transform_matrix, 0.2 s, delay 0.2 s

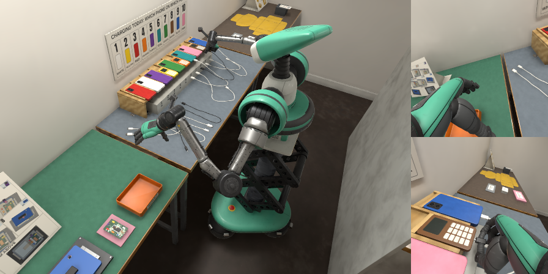R 659 -535 109, 40 -3 -92, -7 -100 0, 0, tips 14 37 105, 19 56 107, 6 45 63, -10 43 56, -22 42 51. L 433 428 204, 8 -16 -98, -91 -42 0, 96, tips 15 12 123, 21 -106 124, 4 -106 125, -13 -107 122, -28 -104 102. Base. Camera -71 1033 1014, 28 -64 -72, -89 -46 6
right matrix: 0.915 -0.072 0.397 0.659 -0.066 -0.997 -0.029 -0.535 0.398 0.001 -0.918 0.109; gripper: 0.000; thumb: 0.014 0.037 0.105; index: 0.019 0.056 0.107; middle: 0.006 0.045 0.063; ring: -0.010 0.043 0.056; little: -0.022 0.042 0.051
left matrix: 0.417 -0.906 0.075 0.433 -0.891 -0.424 -0.161 0.428 0.178 0.000 -0.984 0.204; gripper: 0.096; thumb: 0.015 0.012 0.123; index: 0.021 -0.106 0.124; middle: 0.004 -0.106 0.125; ring: -0.013 -0.107 0.122; little: -0.028 -0.104 0.102
base: 0.000 0.000 0.000

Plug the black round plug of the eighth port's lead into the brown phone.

right matrix: 0.928 -0.083 0.363 0.667 -0.076 -0.997 -0.034 -0.533 0.365 0.004 -0.931 0.109; thumb: 0.020 0.052 0.096; index: 0.022 0.041 0.098; little: -0.021 0.041 0.052
left matrix: 0.417 -0.906 0.073 0.436 -0.891 -0.424 -0.161 0.428 0.177 0.002 -0.984 0.203
